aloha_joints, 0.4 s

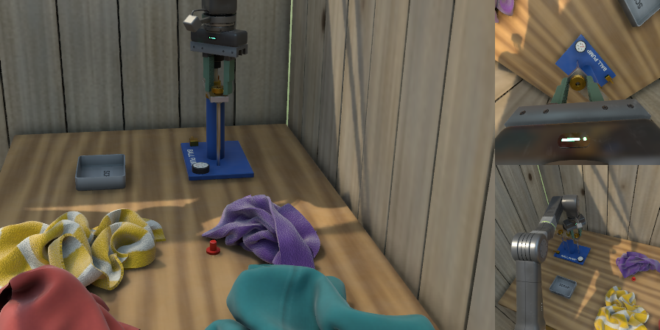R joints -15 52 43 0 85 144, 717 114 190, -1 0 -100, -78 63 0, 34. Torso joints 411. Base. Camera 549 -1298 575, 15 92 -37, 99 -16 2
[-0.270, 0.908, 0.747, -0.001, 1.491, 2.520, 0.31, 0.411, 0.000, 0.000, 0.000]

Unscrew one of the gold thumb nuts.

[-0.270, 0.906, 0.752, 0.002, 1.483, 2.254, 0.22, 0.411, 0.000, 0.000, 0.000]
